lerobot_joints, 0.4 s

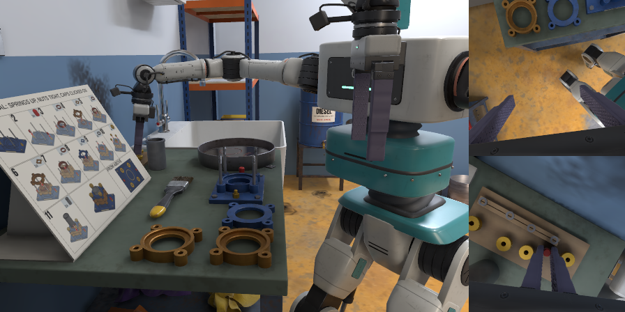R joints 107 75 -111 67 -86 78 9, 483 -614 25, 16 -5 -99, -30 -95 0, 14. L joints 121 46 -87 122 121 -99 39, 320 164 187, 0 0 -100, -64 -77 -1, 128. Torso joints 305. Base. Camera 808 548 331, -50 -82 -27, -85 52 -2
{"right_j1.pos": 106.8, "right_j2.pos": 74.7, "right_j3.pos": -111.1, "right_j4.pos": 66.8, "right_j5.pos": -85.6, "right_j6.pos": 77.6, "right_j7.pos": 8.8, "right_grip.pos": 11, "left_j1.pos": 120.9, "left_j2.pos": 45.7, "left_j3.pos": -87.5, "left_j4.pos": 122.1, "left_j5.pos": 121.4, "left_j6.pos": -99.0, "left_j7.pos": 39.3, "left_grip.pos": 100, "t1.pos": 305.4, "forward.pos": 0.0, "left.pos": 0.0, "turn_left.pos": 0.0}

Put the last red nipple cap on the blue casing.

{"right_j1.pos": 109.1, "right_j2.pos": 74.6, "right_j3.pos": -109.8, "right_j4.pos": 66.7, "right_j5.pos": -86.5, "right_j6.pos": 81.1, "right_j7.pos": 8.8, "right_grip.pos": 0, "left_j1.pos": 120.9, "left_j2.pos": 45.9, "left_j3.pos": -87.5, "left_j4.pos": 122.3, "left_j5.pos": 121.4, "left_j6.pos": -98.9, "left_j7.pos": 39.3, "left_grip.pos": 100, "t1.pos": 305.6, "forward.pos": 0.0, "left.pos": -0.1, "turn_left.pos": 0.0}
